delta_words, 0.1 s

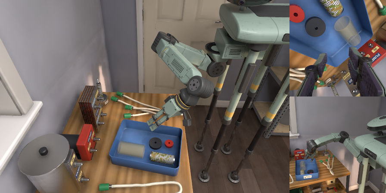R 44 618 543, -59 81 5, -66 -45 -60, 42. Base. Camera 774, 0 66 76, 100 1 0

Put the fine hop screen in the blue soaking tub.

R left 28 up 2 away 61 tipnear 11 cw 13 tipleft 4 B500500500
